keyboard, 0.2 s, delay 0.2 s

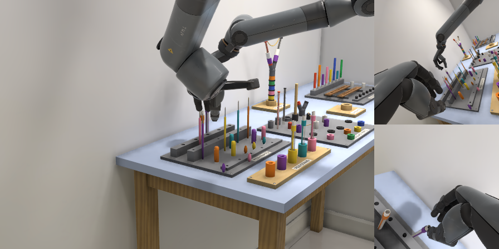R 55 341 1521, -1 100 0, -91 0 42, 20, tips 17 29 124, 25 65 125, 6 65 125, -13 40 67. L 55 284 1093, 10 86 50, 8 50 -86, 14, tips 17 -32 124, 25 -62 124, 6 -62 125, -14 -63 121. Camera 491, 0 28 96, 100 1 0

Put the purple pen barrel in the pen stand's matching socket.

R> d1 f7 L> x1
